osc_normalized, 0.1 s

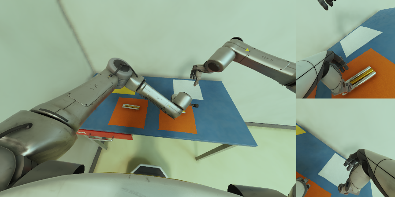R 664 -238 374, 2 0 -100, 100 -1 2, 54, tips 13 17 134, 25 91 135, 6 83 135, -11 83 131. L 578 -152 190, 0 0 -100, -100 -2 0, 41, tips 14 -23 134, 25 -80 135, 6 -81 135, -11 -80 132. Base. Head 6 50. Camera 133 5 795, 64 7 -77, 11 -99 0

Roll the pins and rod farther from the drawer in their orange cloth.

[-0.015, -0.035, -0.079, 0.000, 0.000, 0.000, 0.28, -0.003, 0.018, 0.000, 0.000, -0.023, 0.000, 0.000, -0.022, 0.000, 0.000, -0.021, 0.000, 0.027, 0.056, 0.014, -0.013, -0.007, -0.013, 0.38, -0.002, 0.054, 0.014, 0.006, -0.021, 0.006, 0.000, -0.004, 0.006, 0.000, 0.006, 0.000, 0.000, 0.000, 0.000, 0.000, 0.000]
